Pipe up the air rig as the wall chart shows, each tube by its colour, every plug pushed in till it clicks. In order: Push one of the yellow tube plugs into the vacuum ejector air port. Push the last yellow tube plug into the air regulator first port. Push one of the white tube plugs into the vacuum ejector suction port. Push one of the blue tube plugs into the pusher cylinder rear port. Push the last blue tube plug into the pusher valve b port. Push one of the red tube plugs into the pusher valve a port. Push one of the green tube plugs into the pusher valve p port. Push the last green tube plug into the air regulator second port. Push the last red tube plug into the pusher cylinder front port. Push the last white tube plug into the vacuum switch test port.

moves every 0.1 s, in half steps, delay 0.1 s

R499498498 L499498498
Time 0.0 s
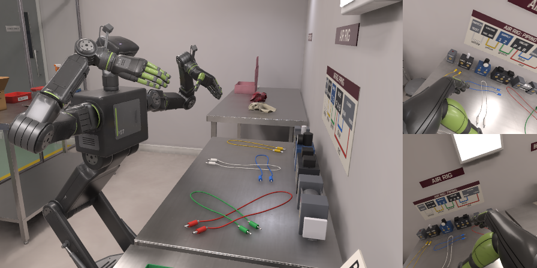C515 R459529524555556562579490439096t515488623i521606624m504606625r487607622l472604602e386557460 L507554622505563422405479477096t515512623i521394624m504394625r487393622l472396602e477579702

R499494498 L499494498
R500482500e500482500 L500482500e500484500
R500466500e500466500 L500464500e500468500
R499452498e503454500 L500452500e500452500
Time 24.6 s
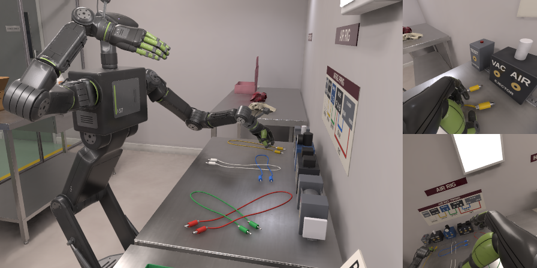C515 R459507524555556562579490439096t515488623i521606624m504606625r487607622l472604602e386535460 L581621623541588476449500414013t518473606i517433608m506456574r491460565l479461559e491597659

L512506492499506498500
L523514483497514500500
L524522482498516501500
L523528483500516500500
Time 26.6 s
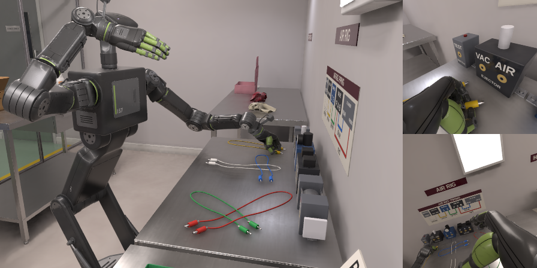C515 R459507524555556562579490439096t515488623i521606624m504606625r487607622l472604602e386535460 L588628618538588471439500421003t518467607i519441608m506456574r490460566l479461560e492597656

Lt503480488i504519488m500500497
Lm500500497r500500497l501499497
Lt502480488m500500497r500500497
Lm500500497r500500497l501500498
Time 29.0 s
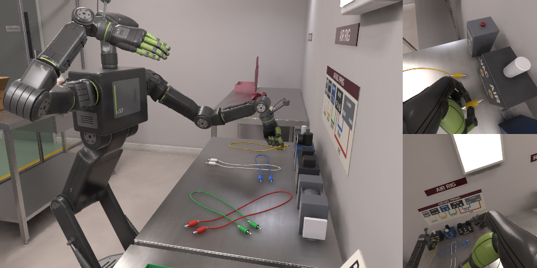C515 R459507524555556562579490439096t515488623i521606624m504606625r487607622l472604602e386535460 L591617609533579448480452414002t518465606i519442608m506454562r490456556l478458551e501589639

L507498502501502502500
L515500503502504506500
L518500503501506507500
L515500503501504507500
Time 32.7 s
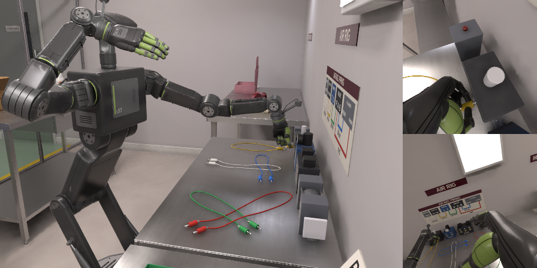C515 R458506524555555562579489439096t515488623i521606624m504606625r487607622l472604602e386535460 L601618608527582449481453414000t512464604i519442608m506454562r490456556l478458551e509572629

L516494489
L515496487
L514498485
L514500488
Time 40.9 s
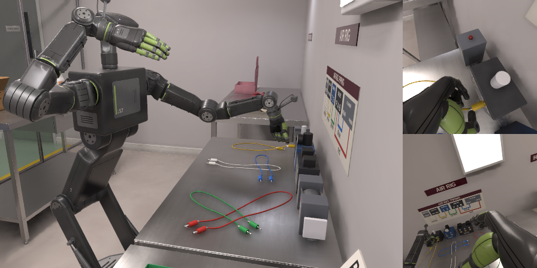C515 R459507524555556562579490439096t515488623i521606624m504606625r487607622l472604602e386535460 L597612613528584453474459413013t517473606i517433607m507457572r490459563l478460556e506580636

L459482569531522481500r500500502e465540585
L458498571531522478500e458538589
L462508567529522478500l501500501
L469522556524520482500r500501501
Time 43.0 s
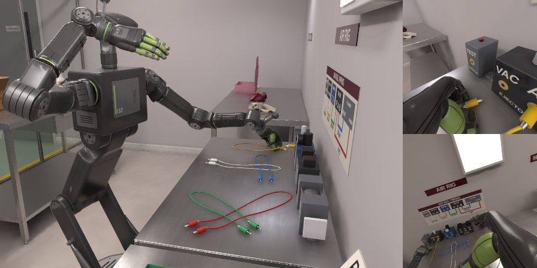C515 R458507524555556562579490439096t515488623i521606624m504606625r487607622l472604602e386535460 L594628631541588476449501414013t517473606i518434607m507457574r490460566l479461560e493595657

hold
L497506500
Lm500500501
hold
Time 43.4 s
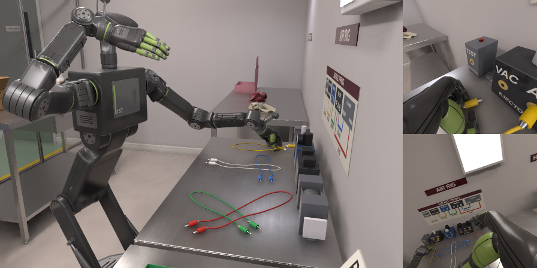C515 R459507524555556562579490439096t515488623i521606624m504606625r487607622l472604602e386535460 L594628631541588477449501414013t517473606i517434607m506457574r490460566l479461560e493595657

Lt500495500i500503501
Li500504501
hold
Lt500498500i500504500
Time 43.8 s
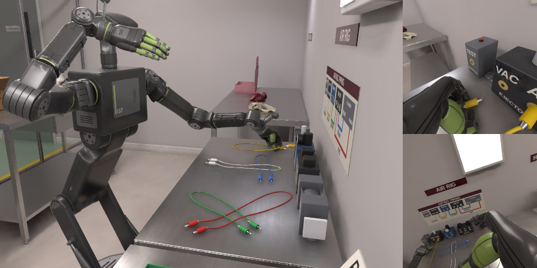C515 R459507524555556562579490439096t515488623i521606624m504606625r487607622l472604602e386535460 L594628632541588477449501414008t517470606i518436607m506457574r490460566l479461560e493595657

Li500504500
Lt500498501i500504501
Lt500498501i500504501
Lt500497500i500499500
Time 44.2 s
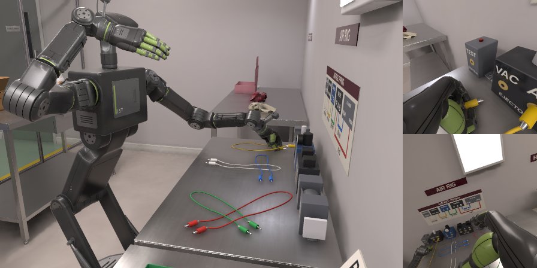C515 R459507524555556562579490439096t515488623i521606624m504606625r487607622l472604602e386535460 L594628631541588476449501414004t518467606i518440607m506457574r490460566l479461560e493595657

Lt501497498i501504498m500500499l500500499
Lt501489494i502512494m500500497r500499498l501499498
Lt502482489i504518490r500500497l501500497
Lt502481488i504518489m500500497r500500497l501500497
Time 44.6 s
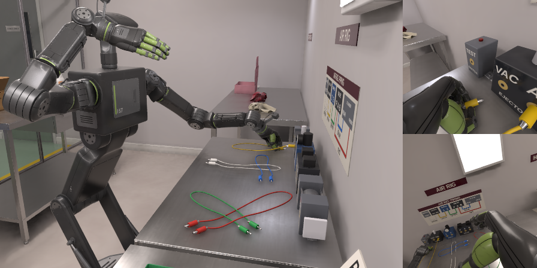C515 R459507524555556562579490439096t515488623i521606624m504606625r487607622l472604602e386535460 L594628631541588476449501414001t518465606i518441606m506457573r490460565l479461559e493595657

Lt502481489m500500497r500500497
Lm500500497r500500497l500500498
Li504518490m500500497r500500497l500500498
Lm500500497r500500497l500499498
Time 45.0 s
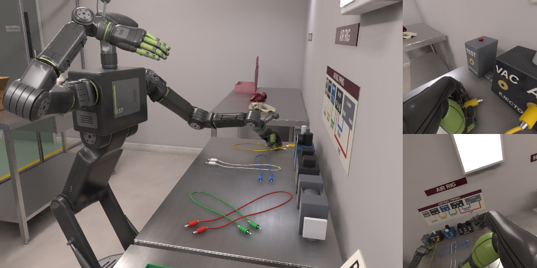C515 R459507524555556562579490439096t515488623i521606624m504606625r487607622l472604602e386535460 L594628631541588476449501414000t518464605i519442606m506457569r490460561l479461556e493595657

hold
L497502500t502481488i504519489m500500497r500499498l500499498
L496492498
L495476497
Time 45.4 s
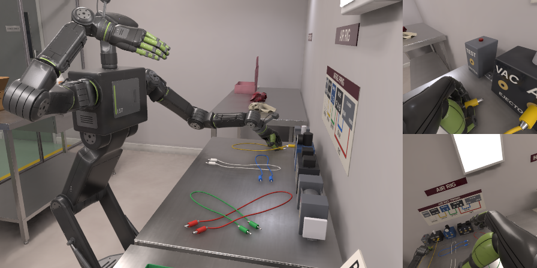C515 R459507524555556562579490439096t515488623i521606624m504606625r487607622l472604602e386535460 L594628631540588476449501414000t518464605i519442606m506457566r491460559l479460553e493595657

L491454489495496504500t502482489i504518489m500499498r499499498l500499499e511486501
L483442477490492506500t501486492i503514492l500499498
L474442457485488510500t501490495i502510495
L465448438480486514500t501488494i502512494m500499499r500499499l500499499
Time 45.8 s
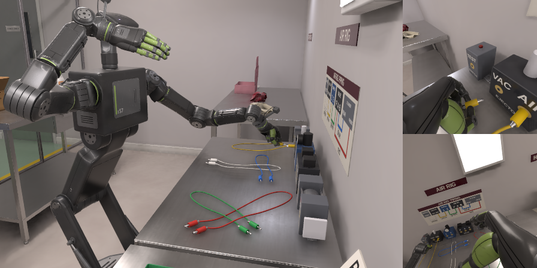C515 R459507524555556562579490439096t515488623i521606624m504606625r487607622l472604602e386535460 L592621628539588474451496413000t518464606i518442607m506456563r490458556l478459551e495593657

L459462425478486514500t502485492i503514492r500498499
L459476419476484515500t502483490i504516490
L463490413476484515500t502482489i504518489
L467498412476484512500t502480487i504519487m500500501e508500438
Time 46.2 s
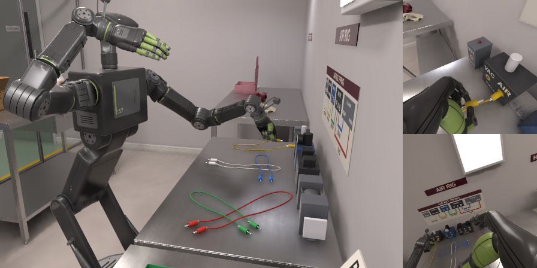C515 R459507524555556562579490439096t515488623i521606624m504606625r487607622l472604602e386535460 L584613612534587464463477410001t518464606i518442608m506455562r490457555l478458550e498593646

L477506415478484511500t502483490i503516490
L489512417478486511500t501488494i502512494m500499499
L505516429482490507500t501491495i501509495
L518518445487494503500
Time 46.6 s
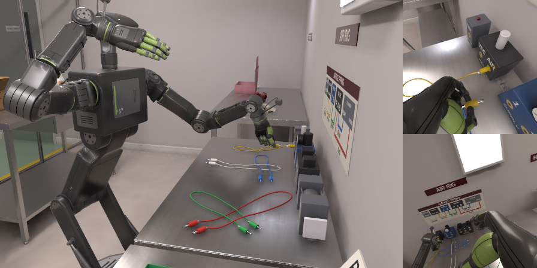C515 R459507524555556562579490439096t515488623i521606624m504606625r487607622l472604602e386535460 L579614593531583453476459412001t517465606i518442608m506455562r490457555l478458550e499593632

L525514465493496501500t502488494i503512493m500501501
L525508484t502486493i503513492
L516502494t502484491i500515490
Li499514492
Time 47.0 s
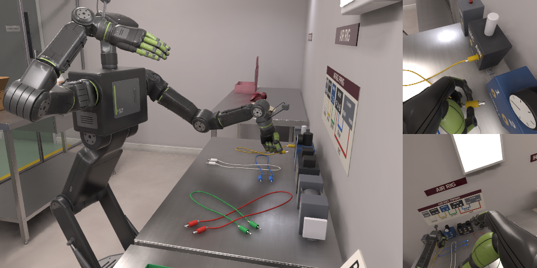C515 R459507523555556562579490439096t515488623i521606624m504606625r487607622l472604602e386535460 L584617584532580450480454414001t517465606i523443607m506455562r490457555l478458550e501589624

Lt503489494i501510495m500500499
Lt503490495i501509496
hold
Lm500500501
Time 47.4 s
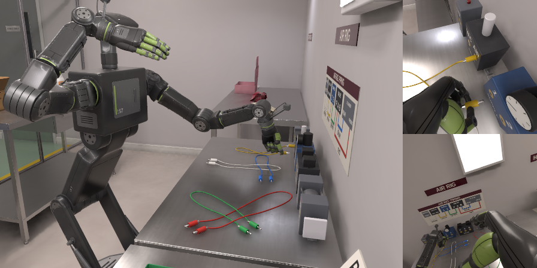C515 R459507524555556562579490439096t515488623i521606624m504606625r487607622l472604602e386535460 L585617584532580450480454414002t517465606i519442608m506455562r490457555l478458550e501588624

L500500503
hold
hold
hold
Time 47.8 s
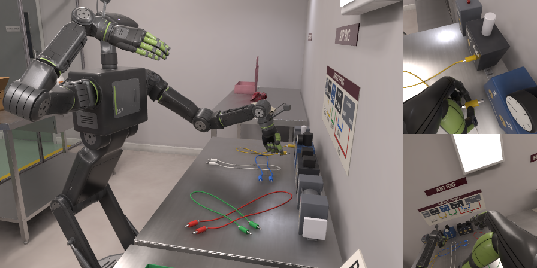C515 R459507524555556562579490439096t515488623i521606624m504606625r487607622l472604602e386535460 L585618584532580450480454414002t518465606i519442608m506455563r490457555l478458550e501588624

L507496502502496506500
L515496503502492511500
L518494500503492513500t502489494i501510494
L516496500503494513500t502490495i501509495
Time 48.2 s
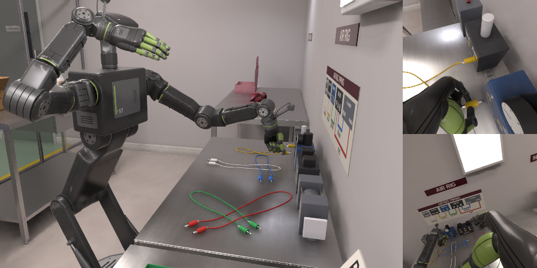C515 R459507524555556562579490439096t515488623i521606624m504606625r487607622l472604602e386535460 L588618584529582452486454413002t518465606i519442608m506455563r490457555l478458550e503584621

L511494501t502489494i502510494
L508496501501498502500t502490495i502509495
L507498502
L507496499
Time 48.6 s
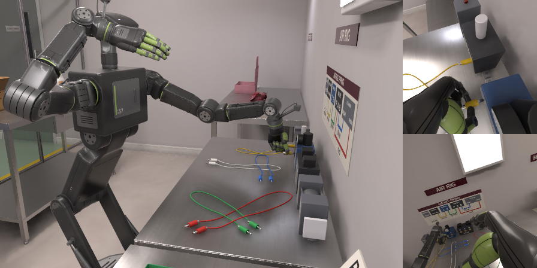C515 R459507524555556562579490439096t515488623i521606624m504606625r487607622l472604602e386535460 L591617584527585454490455411002t518465606i519442608m506455563r490457555l478458550e506576616

L509496498
L513498497
L515498495t502488494i502511493
L515496493t502486493i502513492
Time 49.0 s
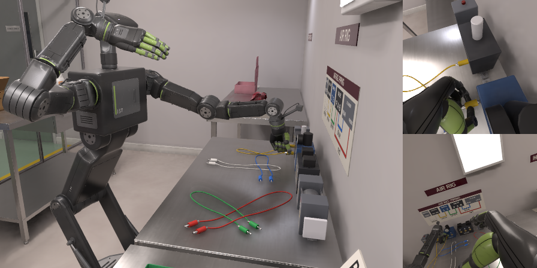C515 R458507524555556562579490439096t515488623i521606624m504606625r487607622l472604602e386535460 L593617584526585454491455411002t518465606i519442608m506455563r490457555l478458550e507571614

L518496490t503484492i503515491
L516494491t504483491i501517489
Lt503482489i502519488
Lt504481489i504520488
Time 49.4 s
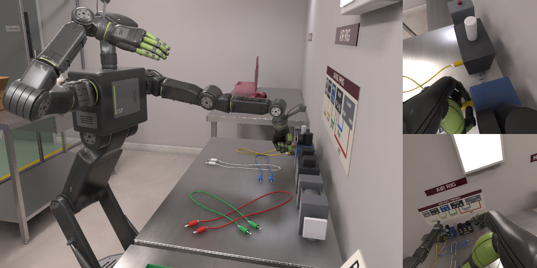C515 R458507524555556562579490439096t515488623i521606624m504606625r487607622l472604602e386535460 L595617583527585454491455411000t516463605i519442607m506455563r490457555l478458550e508559608

Lt505481489
hold
hold
Lt504486492i503516491
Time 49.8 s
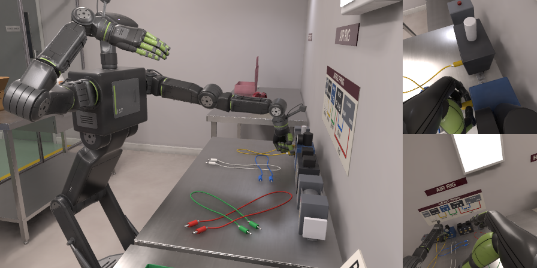C515 R459507524555556562579490439096t515488623i521606624m504606625r487607622l472604602e386535460 L595617583527585454491455411000t515463605i519442607m506455563r490457555l478458550e508557608

Lt501495498i501506498
Lt500501500i500499500
Lt500504502i500498500
Lt500505501i500497499
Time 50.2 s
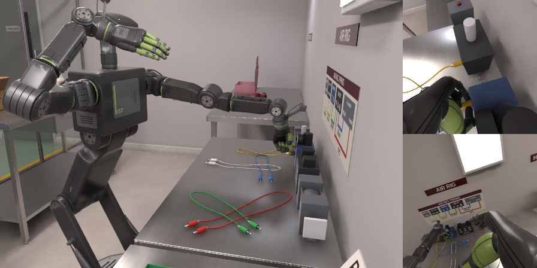C515 R459507524555556562579490439096t515488623i521606624m504606625r487607622l472604602e386535460 L596617583527585454491455411002t515464605i518439608m506455563r490457555l478458550e508557608

hold
Lt500501499
hold
hold
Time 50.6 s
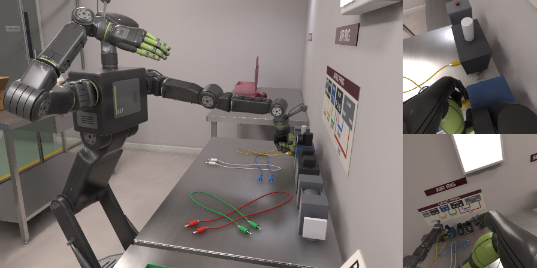C515 R459507523555556562579490439096t515488623i521606624m504606625r487607622l472604602e386535460 L596617582527584454491455411008t515468605i518435608m506455563r490457555l478458550e508557607

Li500502500
L494496502
L493496504i500503499
hold
L491498505
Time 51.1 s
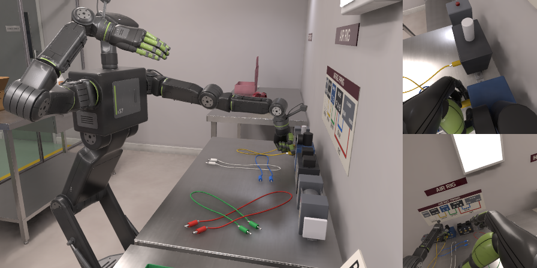C515 R459507524555556562579490439096t515488623i521606624m504606625r487607622l472604602e386535460 L596617582527585454491455411008t515468605i518436608m506455563r490457555l478458550e508559608

L488496505
L485498505i501503499
L485496505
Li501502499
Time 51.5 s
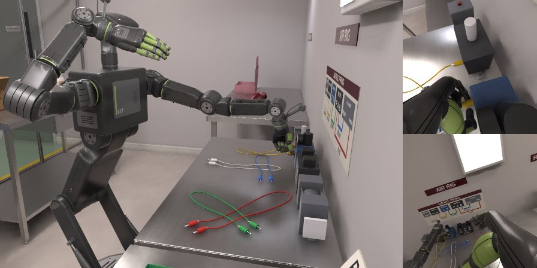C515 R459507524555556562579490439096t515488623i521606624m504606625r487607622l472604602e386535460 L595617582527585454490455411007t515468605i518437608m506455563r490457555l478458550e507566611

hold
hold
L495500504t502497502i499500500m500501512r500503511l501503509
L498502507
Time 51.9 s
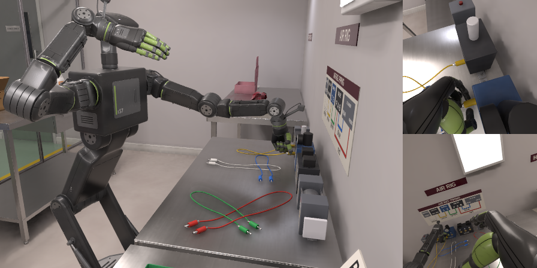C515 R459507524555556562579490439096t515488623i521606624m504606625r487607622l472604602e386535460 L594617583527585454490455411007t515468605i519437608m506455563r490457556l478458551e507568612

L498502507t502497501
Lt501498500m500500502
hold
Lt501499498i501503499
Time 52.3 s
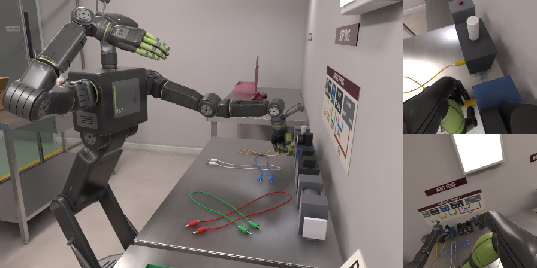C515 R459507523555556562579490439096t515488623i521606624m504606625r487607622l472604602e386535460 L594617583527585454490455411003t517465607i518437608m506456574r490460566l479461559e507568612

Lt502491494i502511495m500500498r500500497l500500498
Lt502484489i503517490m500500497
Lt502482488i503517489m500500497r500500497l501500497
Lt503481489i503517490m500500497r500500497
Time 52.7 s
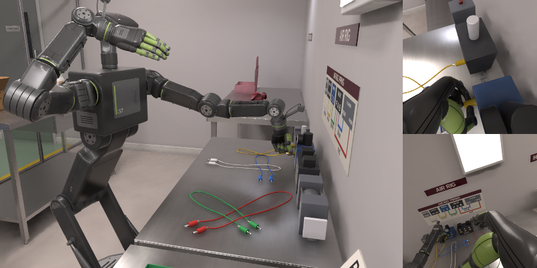C515 R459507523555556562579490439096t515488623i521606624m504606625r487607622l472604602e386535460 L594618583527585454491455411000t518463605i520441606m506456571r490460564l478461557e507568612

Lm500500497l501499498
Lt503482489m500500497r500500497l501499498
Li504518490m500500497l500500498
Lm500500497r500499497l500500498
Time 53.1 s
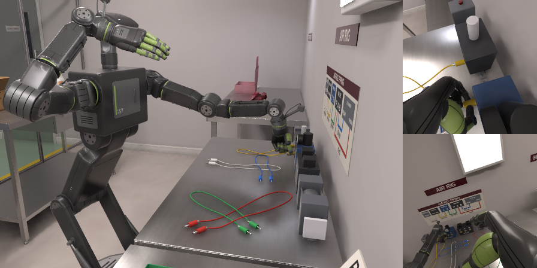C515 R459507523555556562579490439096t515488623i521606624m504606625r487607622l472604602e386535460 L594618583527585454490455411000t517463605i518441606m506456567r490460560l479460554e507568612

hold
Lt503481488i504518489m500499497r500499498l500499498
L495498504
L494498505r500499498
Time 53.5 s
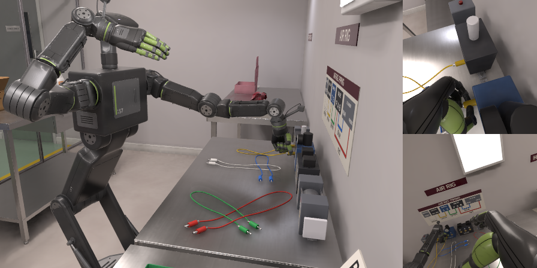C515 R459507523555556562579490439096t515488623i521606624m504606625r487607622l472604602e386535460 L594617583527585454490455411000t517463605i518441607m506456564r490459558l479459552e507568612

hold
Lr499499499l500499499
hold
hold
L501498502
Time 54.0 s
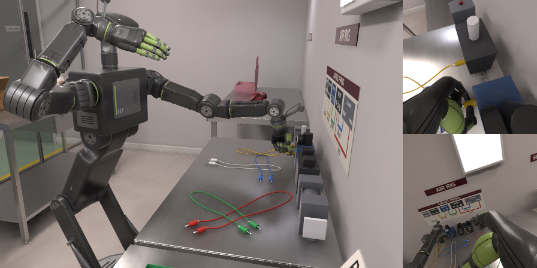C515 R459507523555556562579490439096t515488623i521606624m504606625r487607622l472604602e386535460 L594618583527585454490455411000t517463605i518441607m506455563r490458556l478458551e507569613

L507496499
L510496497
L510494497e501410465
Le499436474
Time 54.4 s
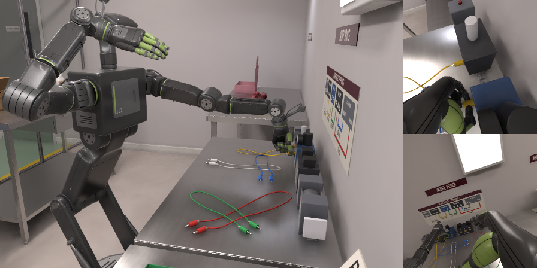C515 R458506524555555562579489439096t515488623i521606624m504606625r487607622l472604602e386535460 L595618583527585454491455411000t515462605i518441607m506455563r489458556l478458551e508561609

Re499498498
Le498494501
Re493494498
Le497494497
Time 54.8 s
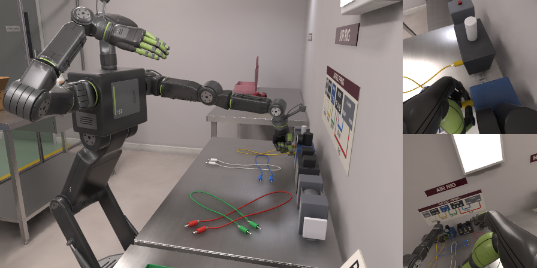C515 R458507524555556562579490439096t515488623i521606624m504606625r487607622l472604602e387535460 L595618583527585454491455411000t515462604i518440607m506455563r489458556l478458551e508554606

Re497498497
Le497494497
Re496494498
Le497494497
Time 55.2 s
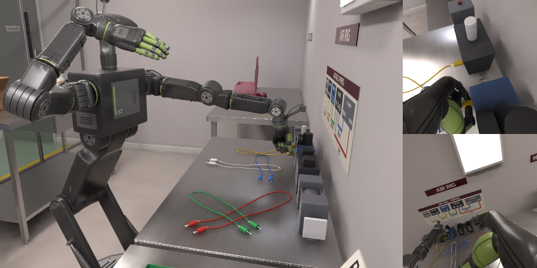C515 R458507524555556562579490439096t515488623i521606624m504606625r487607622l472604602e387535460 L595617583527585454492455411000t515462604i518440607m506455563r489458556l478458551e508554606

Re493494498
Le497494497
hold
hold
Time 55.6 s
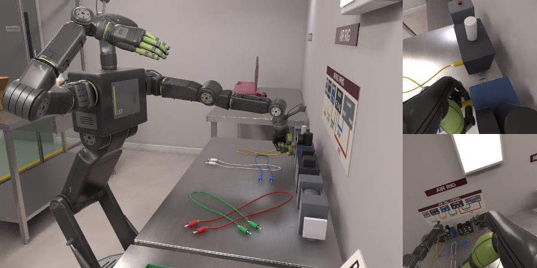C515 R458507524555556562579490439096t515488623i521606624m504606625r487607622l472604602e386535460 L595617583527585454492455411000t515462604i518440607m506455563r489458556l478458551e508554606

hold
L506494498t505482489r500499500e501518510
Lt505488494i503513493m500500502r500500502l500501501e500530513
L506494500t503500500i500502498m500501507r500501504l501501503
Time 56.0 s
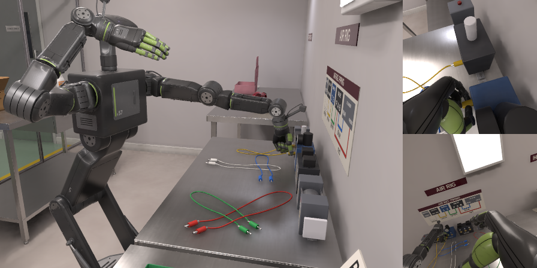C515 R458507524555556562579490439096t515488623i521606624m504606625r487607622l472604602e387536460 L595617583527585454492455411000t515462604i519440607m506455563r490457556l478458551e508554606

Lt503509503i498494501m500501508r500501506l501502507
Lt503510503i496493501m500500506r500501504l500501504e499514508
L498492501t502511503i498494501m500500506
L487490506t501506501i499497500r500500502l500500502
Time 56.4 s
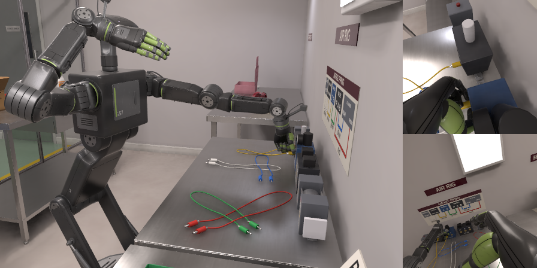C515 R459507523555556562579490439096t515488623i521606624m504606625r487607622l472604602e387536460 L597617583527585454491455411010t517470606i518434608m506456571r490459562l478460556e508558608

L477482510t501504500i499500500m500500504
L465474517t500501499r500500502
L454460521t499499499i500501500m500499500r500500502l501500501
L440450525m500500499
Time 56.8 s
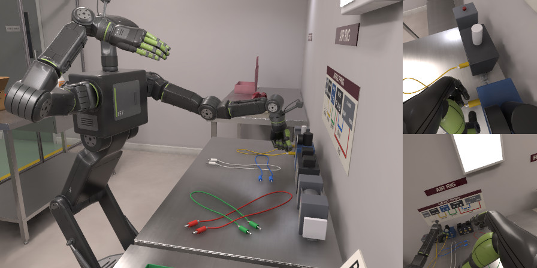C515 R459507523555556562579490439096t515488623i521606624m504606625r487607622l472604602e387536460 L591612584527585454491455411015t518474607i517433608m506457575r490459564l478460558e508572615

L427438528r500501501l501500501
L430438526t500499500
L446444517e504500544
L460450508500502500500e523460575
